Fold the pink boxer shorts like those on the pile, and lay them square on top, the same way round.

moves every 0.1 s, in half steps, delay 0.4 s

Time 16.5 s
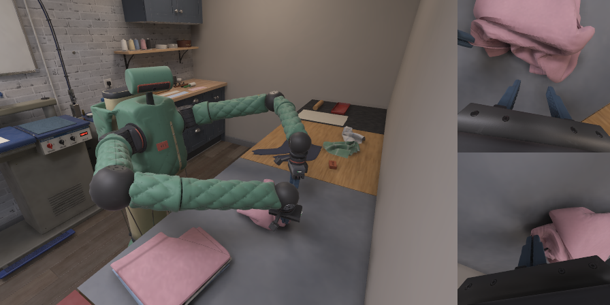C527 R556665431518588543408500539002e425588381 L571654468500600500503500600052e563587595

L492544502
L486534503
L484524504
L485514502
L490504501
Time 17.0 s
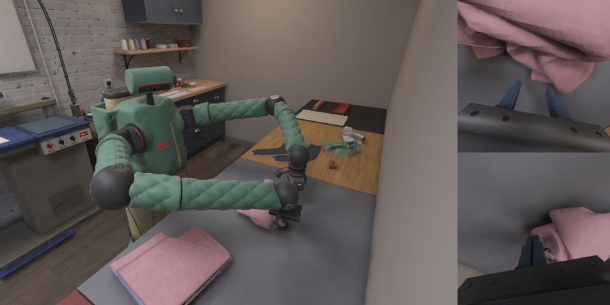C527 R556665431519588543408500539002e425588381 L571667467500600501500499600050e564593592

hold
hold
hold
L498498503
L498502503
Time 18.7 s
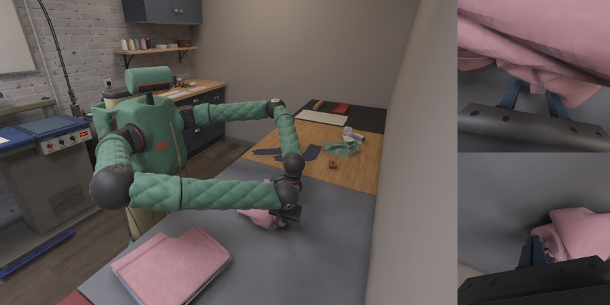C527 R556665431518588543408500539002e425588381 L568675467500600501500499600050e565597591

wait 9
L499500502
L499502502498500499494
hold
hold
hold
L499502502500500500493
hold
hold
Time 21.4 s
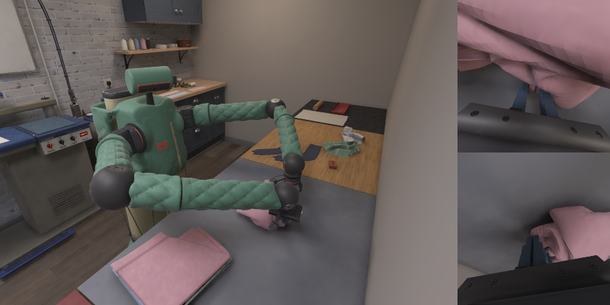C527 R556665431518588543408500539002e425588381 L568675467500600501500499600023e565597591

hold
L499502502499500502492
hold
hold
L499502502498500499500
L499504502498500499495
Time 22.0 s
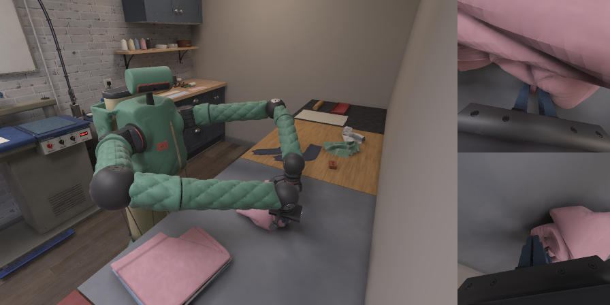C527 R556665431518588543408500539002e425588381 L568675467500600501500499600019e565597592

hold
L499502502500500500494
L499502502500500500494
L499502502500500500495
hold
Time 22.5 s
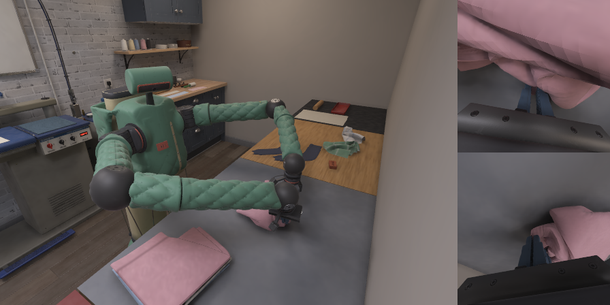C527 R556665431518588543408500539002e425588381 L568675467500600500500500600012e565597592

L499504502
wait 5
R499496502 L508494502497496501500
R499492502 L517484503497490501500
R499488502 L528468508498484499500
R498482503 L534454509498480499500
R498478503497502501500 L534446514498476499500
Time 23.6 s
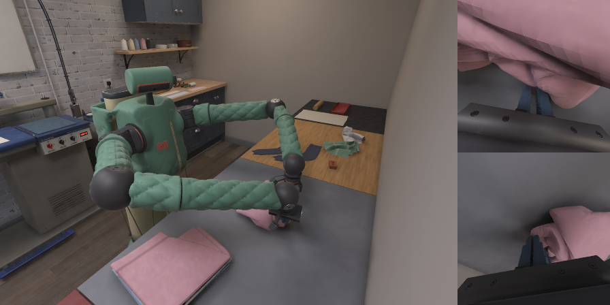C527 R556665431518588543408500539002e425588381 L568675467500600501500499600011e565597591

R499474502493502503500 L527448517500474500500
R499470502492504505500 L522454518500474500500
R499468502493504503500 L520458517500474500500
R499466502493504503500 L519458519500472500500
R499462502492504505500 L516458517500472500500e497486501
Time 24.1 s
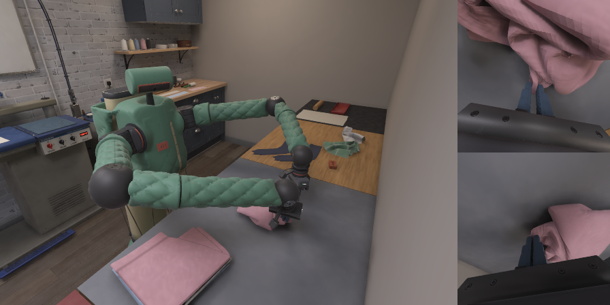C527 R556662431518589542408500540002e424587381 L576666469500600499482501598011e565594595

R499458502491504504500 L515456518500474500500e497486501
R499458502492504502500 L513454517500474500500e497488501
R499454502492504502500 L512454519499474502500e497488505
R499452502492504505500 L509450520496474502500
R498448503492504505500e521470522 L509446520495474504500
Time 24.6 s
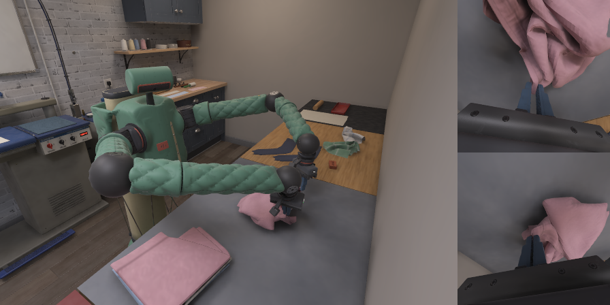C527 R557654431517592536410499543002e425579383 L581656473500600499460500592011e564589599

R496448502492504505500 L506446518494474506500
R495444501490504505500 L505440519493474508500
R495442501490504505500 L505438519493476508500
R493436503491504504500 L503436518493476508500
R492434502491504504500 L500436519493476508500
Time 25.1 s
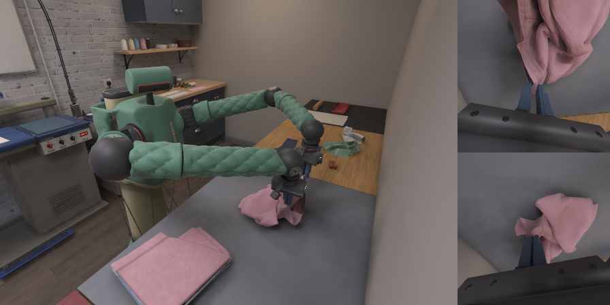C527 R556641431514595528412500547002e425570387 L585642478498600497437501577011e563583604

R492434502491504506500e518470525 L500434519492476505500e496484514
R492440505492502505500e518472525 L500442516494480506500e497486510
R493454503493502503500e516484519 L499456513495484504500e499494502
R496468500e518494513 L499470509496490502500e499500497
R498484499 L498484503499496502500
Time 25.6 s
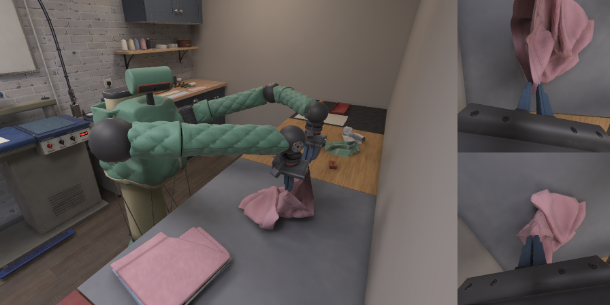C527 R555625431511598519413500550002e425560392 L586625483493599489420501560011e562579612

hold
R496498500
hold
hold
hold
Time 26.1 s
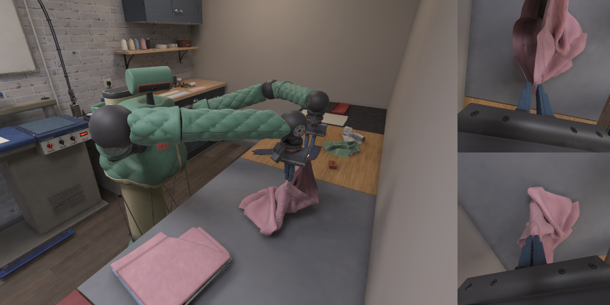C527 R555616431509598515414500551002e425553396 L586617485491598484414500551011e560575616

L497496501
R497496498
L496496500
hold
L497496501
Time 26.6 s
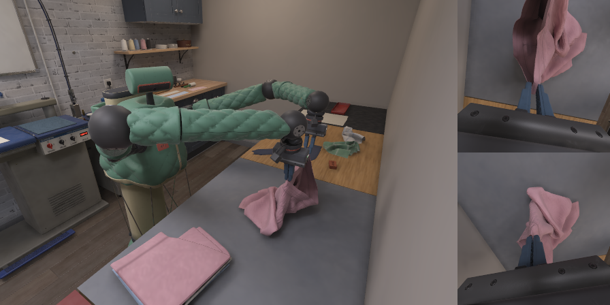C527 R554616431509598515414500551002e425553395 L586617485491598485414500551011e560575617

hold
hold
hold
R497496501
hold
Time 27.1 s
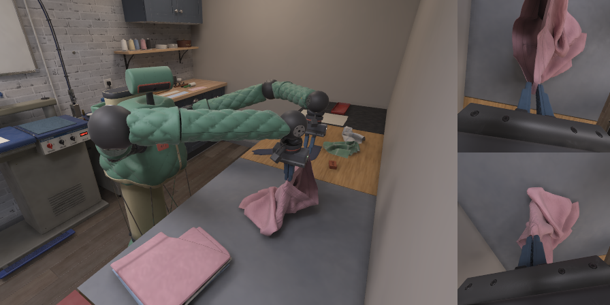C527 R554616431509598515414500551002e425553395 L586617485491598485414500551011e560575616

hold
R497494501 L497494501
R497488501e518504504 L497488501e504502486
R497482501e518494504 L497480501e505492484
R497474501e520486503 L497472501e505484484
R496466502e520482503 L497466501e505478484
R497460501e520476503 L497460501e505472484
R497454501e518470504 L497454501e503466483
R497446501e518468504 L497448501e503464483
R497448501e518470504 L497448501e503466483
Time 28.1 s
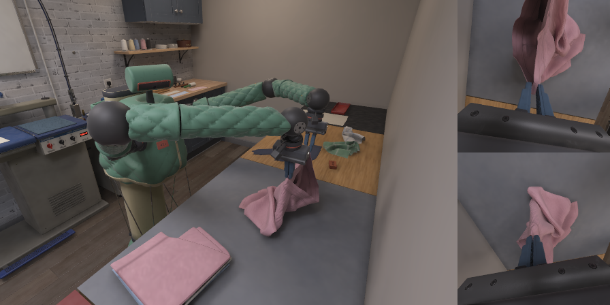C527 R554613431509598515414500551002e425549395 L586613485491598485414500551011e560571616

R497452501e518470504 L497450501e503466483
R497456501e520472503 L497454501e503468483
R497458501e520472503 L497456501e505470484
R498456499e520470503 L497456501e505468484
R497454501e520468503 L497454501e503464483
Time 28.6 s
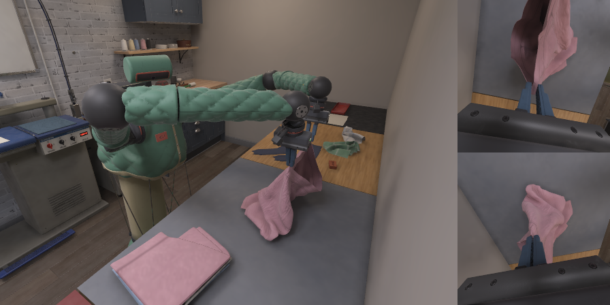C527 R554600431509598515414500551002e424538396 L586601485491598485414500551011e560560616

R497452501e518468504 L497452501e503464483
R496456500e518472504 L497456501e503468483
R497458501e520474503 L497458501e503470483
R497460501e521474504 L497458501e506472483
R497460501e521472504 L497458501e506472483
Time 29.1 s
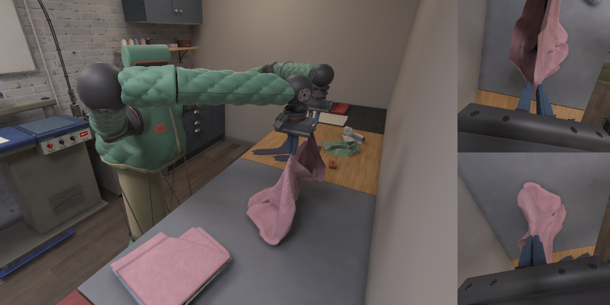C527 R554590431509598515414500551002e424526395 L586591485491598485414500551011e560548617

R497454501e521470504 L497454501e503466483
R497454501e521470504 L497454501e503466483
R496452500e521470504 L497454501e504466482
R496450500e521470504 L497452501e504466482
R497454501e521472504 L497454501e504468482
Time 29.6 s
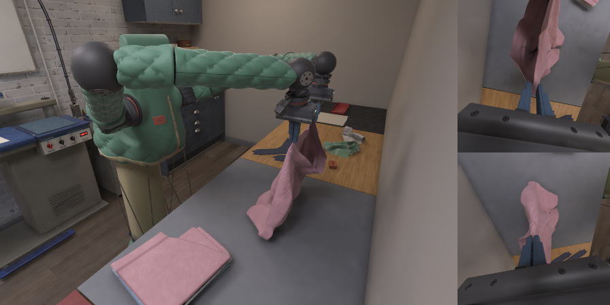C527 R554578431509598515414500551002e424516396 L586579485491598485414500551011e560538617

R497460501e521474504 L497458501e504470482
R497458501e521472504 L497456501e504468482
R497454501e521470504 L497454501e504468482
R497452501e521468504 L497452501e504466482
R496454502e523470505 L495454501e504466482
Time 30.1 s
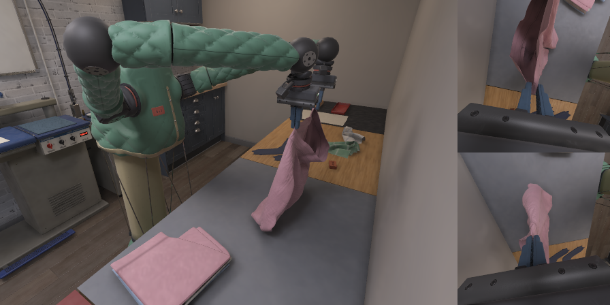C527 R554566431509598515414500551002e424504395 L586567485491598485414500551011e560526617

R496456502e523472505 L495456501e504468482
R497454501e523472505 L497454501e504468482
R496454500e521472504 L497454501e505468480
R496456500e521472504 L497456501e504466482
R497458501e523472505 L497458501e504468482
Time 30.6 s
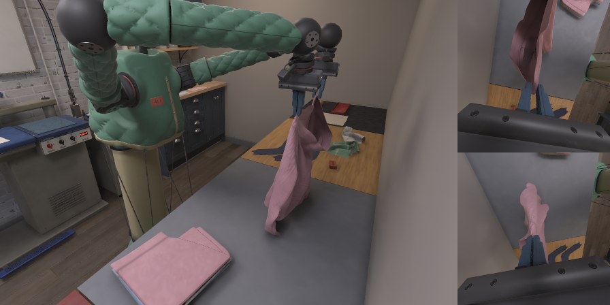C527 R554556431509598515414500551002e424492395 L586557485491598485414500551011e560515617

R497454501e523470505 L497454501e505468480
R497454501e523472505 L497456501e505468480
R497458501e523472505 L496458500e505468480
R496466500e524474503 L496464500e505470480
R496474500e524484503 L497474501e504480482
